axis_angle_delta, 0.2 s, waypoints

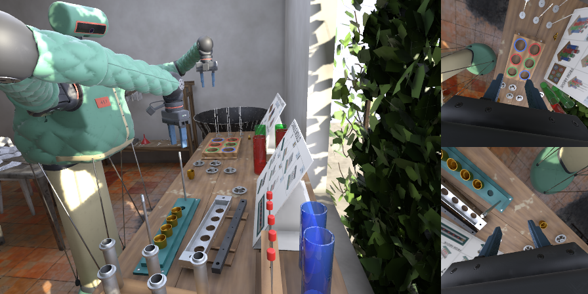R 525 -130 226, 0 -1 -100, -86 51 -1, 56. L 465 434 372, 0 0 -100, 99 17 -1, 46. Camera 946 -962 510, -28 90 -32, 96 27 -7

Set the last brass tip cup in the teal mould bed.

right position: -2.0 7.8 -6.5; rotation: 0.94 0.33 0.01 0.5
left position: 0.0 -0.1 0.0; rotation: -0.17 0.03 0.98 0.4
